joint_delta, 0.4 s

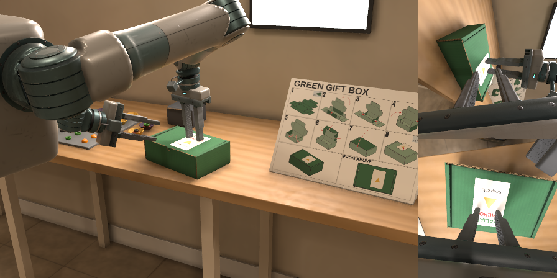R joints 100 4 -120 80 -78 62 -110, 659 33 92, 8 0 -100, -3 100 0, 36. L joints 68 38 -115 142 -21 -90 14, 537 90 131, 89 -29 -34, 36 -1 93, 40. Torso joints 779. Base. Camera -304 -971 633, 66 65 -37, 69 -72 -3

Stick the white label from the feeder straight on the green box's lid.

R519513489596469477583500 L602521578504801501498510 B500500500
